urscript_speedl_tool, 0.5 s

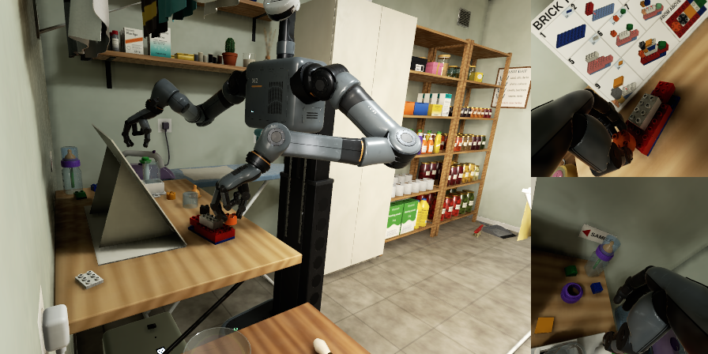R -472 163 1151, -1 100 -1, -100 -1 8, 43, tips 17 17 123, 26 76 125, 6 76 125, -13 40 66. L -75 275 741, 0 100 1, 94 -1 34, 23, tips 17 -27 123, 25 -67 125, 6 -66 124, -14 -42 57. Base. Camera 347, 1 23 97, 100 -5 0

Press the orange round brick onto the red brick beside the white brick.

speedl(in_tool([0.000, 0.000, 0.000, 0.00, 0.00, 0.00]), a=5) # right
rq_move(141) # right
set_thumb([0.000, 0.000, 0.000]) # right
set_index([0.000, 0.000, 0.000]) # right
set_middle([0.000, 0.000, 0.000]) # right
set_ring([0.000, 0.000, 0.000]) # right
speedl(in_tool([0.003, -0.034, 0.016, 0.01, 0.00, -1.14]), a=5) # left
rq_move(234) # left
set_thumb([0.000, 0.000, 0.000]) # left
set_index([0.000, 0.000, 0.000]) # left
set_middle([0.000, 0.000, 0.000]) # left
set_ring([0.000, 0.000, 0.000]) # left
set_base([0.000, 0.000, 0.000])
